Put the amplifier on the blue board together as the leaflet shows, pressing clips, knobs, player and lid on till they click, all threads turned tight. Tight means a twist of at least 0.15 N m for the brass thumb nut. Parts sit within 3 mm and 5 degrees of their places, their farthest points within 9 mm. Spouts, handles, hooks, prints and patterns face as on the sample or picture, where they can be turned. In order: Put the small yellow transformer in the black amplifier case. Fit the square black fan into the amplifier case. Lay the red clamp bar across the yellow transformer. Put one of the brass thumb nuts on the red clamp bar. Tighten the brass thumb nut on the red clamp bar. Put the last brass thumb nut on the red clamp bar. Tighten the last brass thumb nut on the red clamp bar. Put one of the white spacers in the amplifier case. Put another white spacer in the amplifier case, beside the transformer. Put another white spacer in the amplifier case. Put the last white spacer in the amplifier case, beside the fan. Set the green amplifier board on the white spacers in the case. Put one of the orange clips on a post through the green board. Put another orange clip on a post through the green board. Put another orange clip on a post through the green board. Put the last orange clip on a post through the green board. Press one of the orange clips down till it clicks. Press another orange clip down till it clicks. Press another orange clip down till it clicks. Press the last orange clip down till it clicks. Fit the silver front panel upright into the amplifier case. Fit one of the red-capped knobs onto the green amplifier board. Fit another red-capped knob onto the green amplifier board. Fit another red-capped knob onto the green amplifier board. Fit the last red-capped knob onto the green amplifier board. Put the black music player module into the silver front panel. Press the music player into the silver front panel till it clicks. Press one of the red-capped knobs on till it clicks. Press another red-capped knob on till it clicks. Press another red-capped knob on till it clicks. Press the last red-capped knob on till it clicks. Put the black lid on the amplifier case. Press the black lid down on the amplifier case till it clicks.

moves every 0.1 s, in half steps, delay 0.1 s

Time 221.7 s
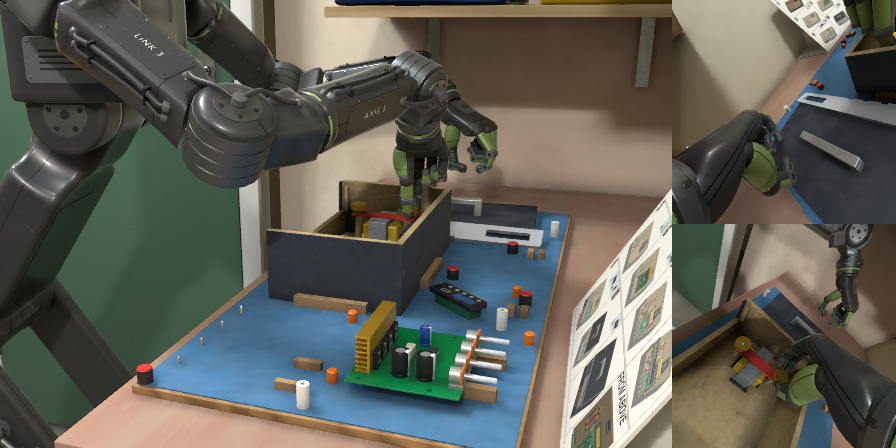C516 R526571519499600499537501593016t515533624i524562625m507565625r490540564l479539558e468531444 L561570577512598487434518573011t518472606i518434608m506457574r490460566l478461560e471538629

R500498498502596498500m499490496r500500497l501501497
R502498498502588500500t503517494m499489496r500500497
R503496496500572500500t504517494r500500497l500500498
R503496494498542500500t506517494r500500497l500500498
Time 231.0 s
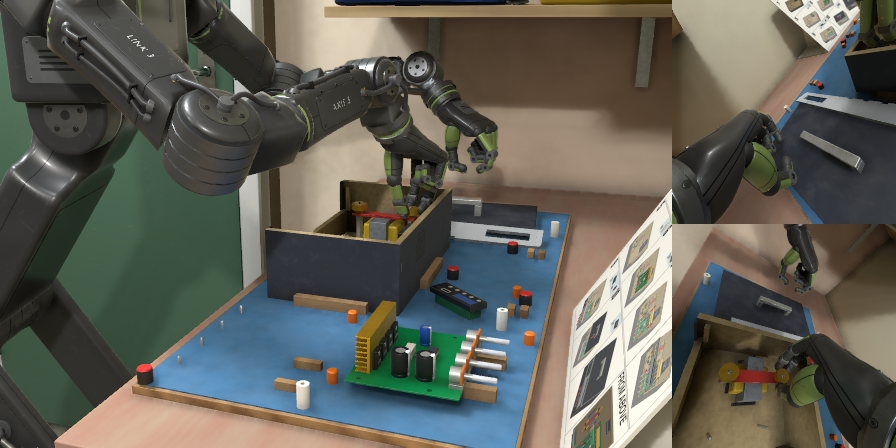C516 R526572519499600500566501575019t510531624i525564625m505567625r490543556l478541551e466529440 L561570577512598487434518573011t518472606i518434608m506457574r490460566l478461560e471538629

R501498496500430500500m500502500
R500496498500432500500m500499500
R498496500500444498500
R496496499502466498500t502498500m500499500r500499502l500499503
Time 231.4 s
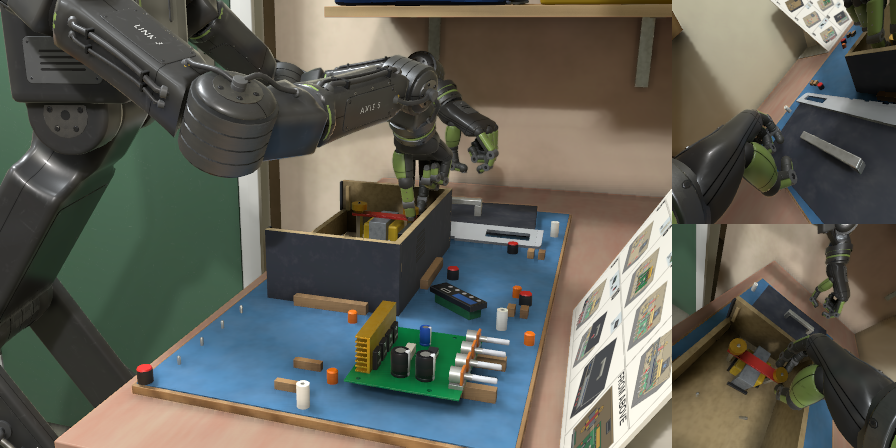C516 R527572519499600499525501597024t511528624i525567625m505568625r490543556l478541551e471525442 L561570576512598487434518573011t518472606i518434608m506457574r490460566l478461560e471538629

Rt503497501i499501501m501500500r500498506
R498498500t503498501m501501500r500499504l501497504
Ri499501500r500497504l501499505
Rt502506500i500494500m500495500r500499506l501499505
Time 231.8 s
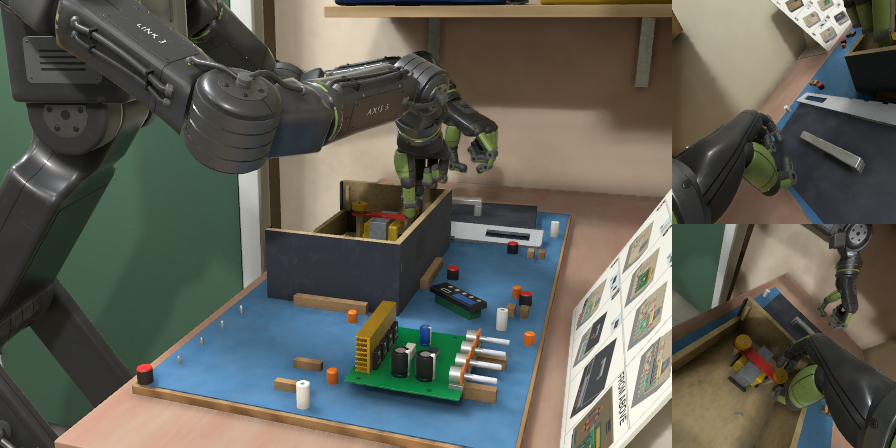C516 R527572519500600500520500598027t514526625i524568626m506568625r490541561l479539556e471525443 L561570576512598487434518573011t518472606i518434608m506457574r490460566l478461560e471538629

hold
Rt501506500i500494500m500495500
Rt500499500i499499500
Rt502515495i498491497m500493497r500500499l500501499
Rt504531487i497483494m499486493r500500497l500500498
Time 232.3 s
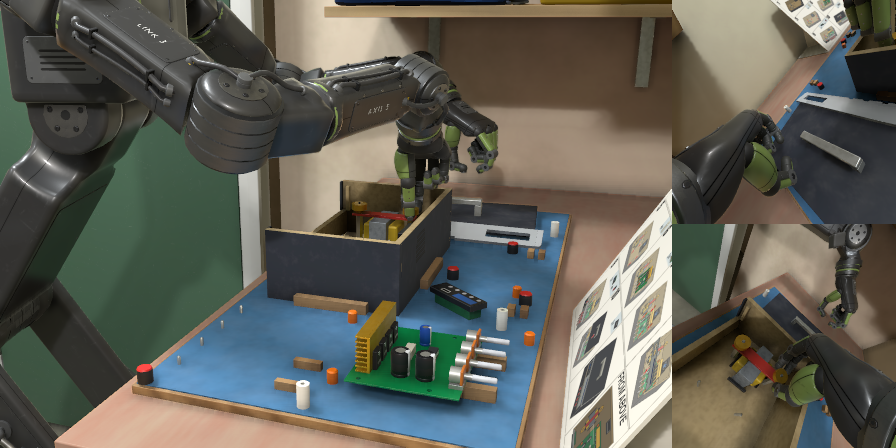C516 R527572519500600500520500598018t515531624i524563626m506563626r490540566l479539559e471525443 L561570577512598487434518573011t518472606i518434608m506457574r490460566l478461560e471538629

Rt506541478i497477490m499480489l501500497
Rt505539479m499481490r500500497l501500497
R496498499500508500500m499480490r500500497
R494498499500522500500t507538480r500500497l500500498
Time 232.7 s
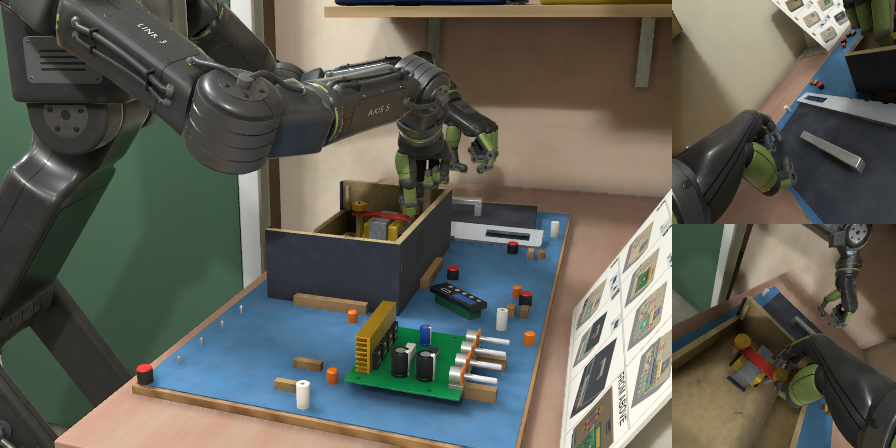C516 R527572519500600500522500598013t513534623i528560625m507563625r490540562l479539556e471525443 L561570576512598487434518573011t518472606i518434608m506457574r490460566l478461560e471538629

R496496499500536500500t507532485i492484493m498483492r500500497l500500498
R496498499500546502500t508531486i492484494r500500497l500501498
R496498499500552500500t511535483i493482493m497481491r500501497l500501498
R500498498498554500500t514538480i495479491m499478489l500501498
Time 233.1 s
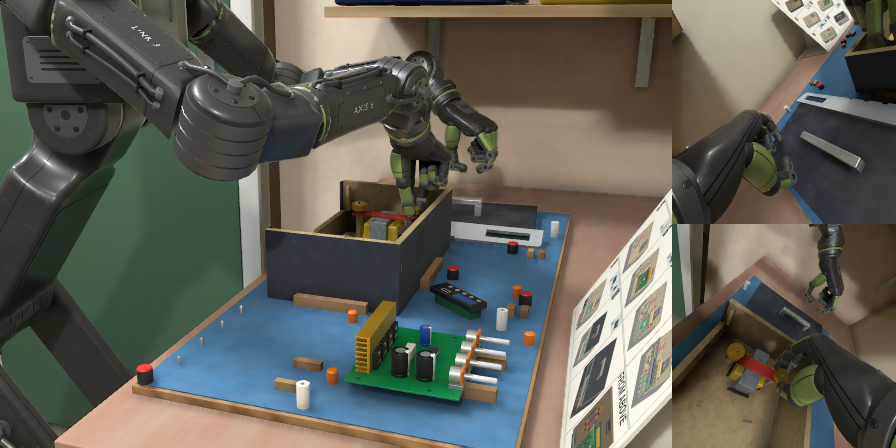C516 R526572519499600500551500586013t509534623i525561625m505562625r490540558l479540553e468527440 L561570577512598487434518573011t518472606i518434608m506457574r490460566l478461560e471538629

R500496498500550500500t515538480m500480490l500501498
R503496496500544500500r499501499
R503496496500532498500l500501499
hold
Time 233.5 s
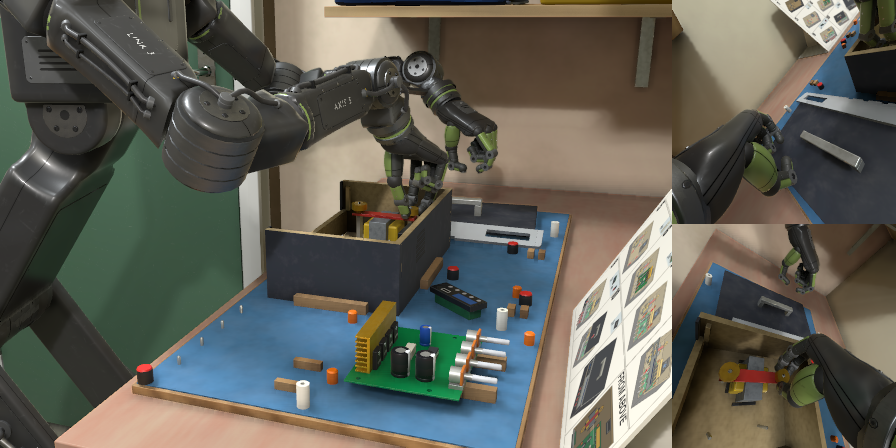C516 R526572520499600500574500567011t508534623i524559625m503562625r490541557l478541551e466530441 L561570577512598487434518573011t518472606i518434608m506457574r490460566l478461560e471538629

Rt517538479r500501499
R505496495498502500500
hold
hold
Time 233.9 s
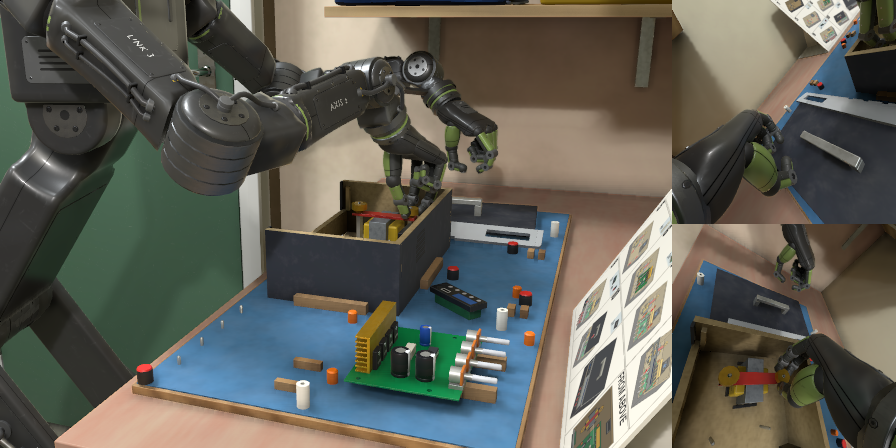C516 R526572520499600500575500566011t508534623i524558625m503562625r490542556l478542551e466530441 L561570577512598487434518573011t518472606i518434608m506457574r490460566l478461560e471538629

Rt510521492i498490496m501489495
Rt500499500i500499500m500499500
Rt500498500i500502500m500502500
Rt501497500i500505500m500504500
Rt501498500
Ri499501500m500501500
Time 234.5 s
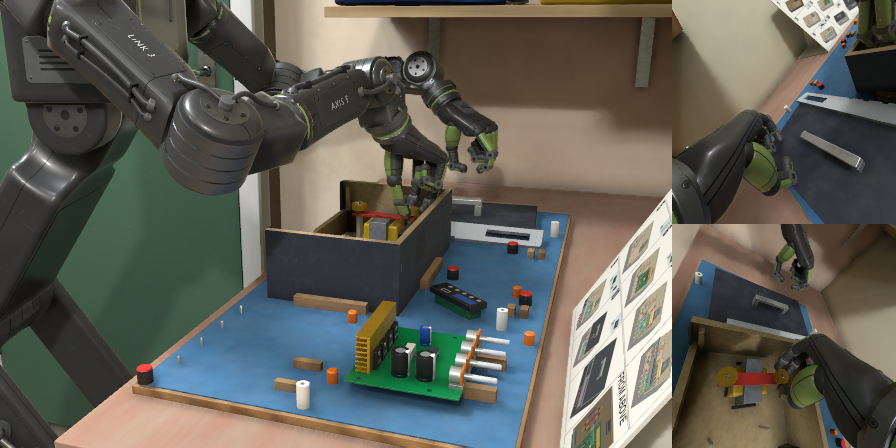C516 R526572519500600500576500565019t508530623i525563625m503565625r490542556l478542551e466530441 L561570576512598487434518573011t518472606i518434608m506457574r490460566l478461560e471538628

R496498497t500499500i499500500m500498500
hold
Ri499499499
hold
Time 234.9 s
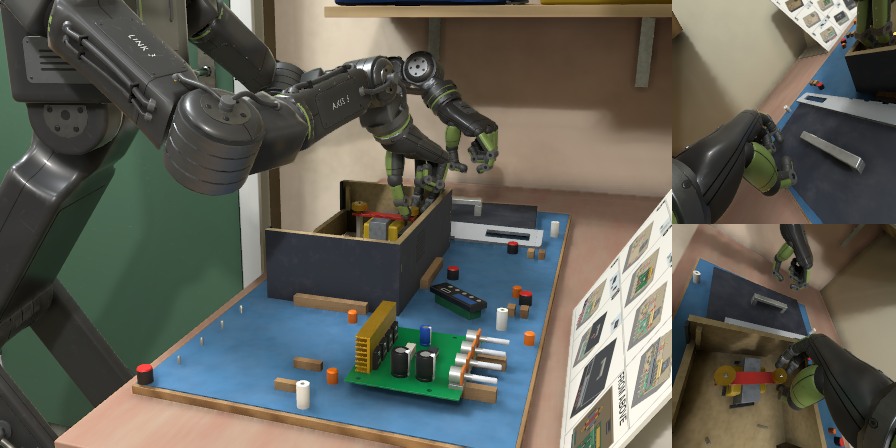C516 R526572519500600500576501565020t508530623i524565625m503564625r490542556l478542551e466530441 L561570576512598487434518573011t518472606i518434608m506457574r490460566l478461560e471538629

hold
hold
Ri500498500
R496500499
hold
hold
Ri500498499
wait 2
Ri499498500 Lt500503505i498496506
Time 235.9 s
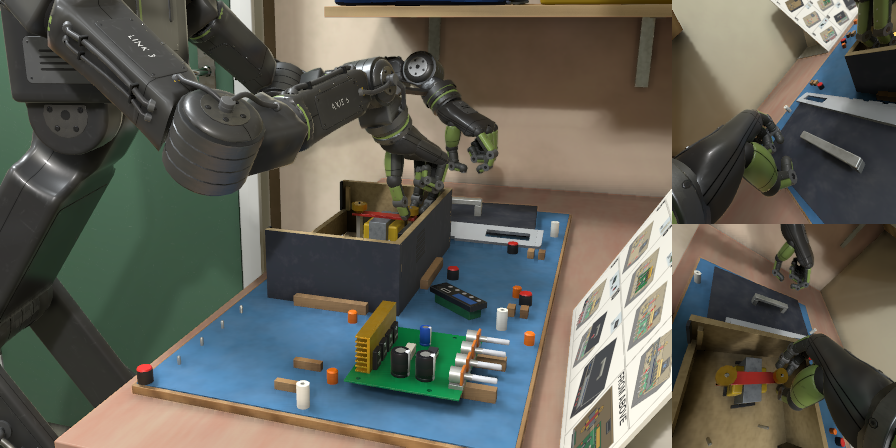C516 R526572519500600500576501565020t508529623i524564625m503564625r490542556l478542551e466530441 L561570577512598487434518573011t518472606i518434608m506457574r490460566l478461560e471538629

Lt500513514i497485514
Ri499497500 Lt499528517i497470515
Lt498533511i499468507
Ri500497499 Lt498526503
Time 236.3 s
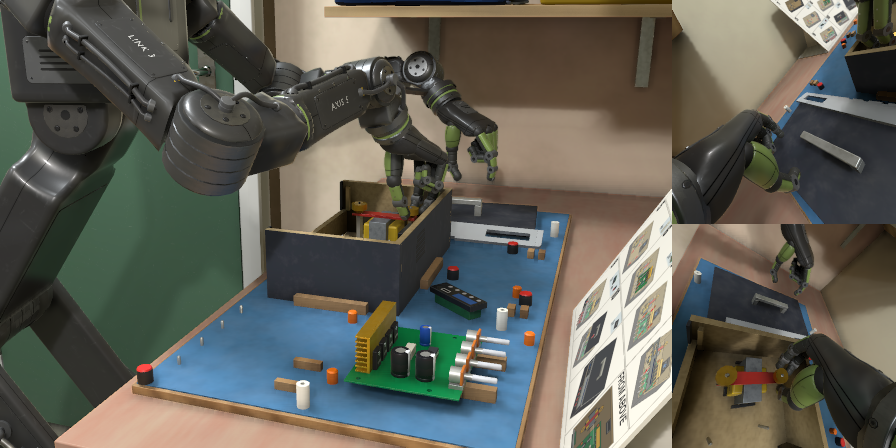C516 R526572519500600500576500565019t508529623i524564625m503564625r490542556l478542551e466530441 L561570577512598487434518573054t517499625i514402625m506457575r490460566l478461560e471538629

Li501492499
hold
hold
hold
